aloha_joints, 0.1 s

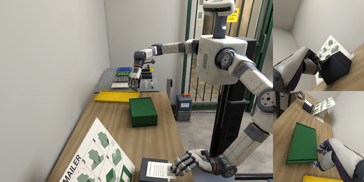R joints 77 40 -80 101 83 -57 -3, 551 -62 1011, 0 0 -100, 46 89 0, 34, tips 15 22 125, 21 71 126, 4 71 126, -13 72 122, -28 74 109. L joints 18 82 -78 84 95 76 -15, 471 583 928, 91 20 -36, -38 10 -92, 0, tips 15 -42 124, 21 -55 125, 4 -53 125, -13 -49 122, -27 -51 110. Torso joints 743. Base. Camera 660 1113 1528, -8 -91 -42, -99 10 -3
[0.312, 1.439, -1.366, 1.472, 1.652, 1.334, -0.257, 0.00, 0.015, -0.042, 0.124, 0.021, -0.055, 0.125, 0.004, -0.053, 0.125, -0.013, -0.049, 0.122, -0.027, -0.051, 0.110, 1.352, 0.696, -1.393, 1.759, 1.447, -0.989, -0.055, 0.35, 0.015, 0.022, 0.125, 0.021, 0.071, 0.126, 0.004, 0.071, 0.126, -0.013, 0.072, 0.122, -0.028, 0.074, 0.109, 0.743, 0.000, 0.000, 0.000]

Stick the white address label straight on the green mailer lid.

[0.311, 1.446, -1.366, 1.481, 1.653, 1.333, -0.257, 0.00, 0.016, -0.055, 0.119, 0.020, -0.047, 0.122, 0.005, -0.048, 0.123, -0.013, -0.048, 0.122, -0.027, -0.051, 0.110, 1.352, 0.696, -1.393, 1.760, 1.446, -0.989, -0.055, 0.35, 0.015, 0.022, 0.125, 0.021, 0.071, 0.126, 0.004, 0.071, 0.126, -0.013, 0.072, 0.122, -0.028, 0.074, 0.109, 0.743, 0.000, 0.000, 0.000]
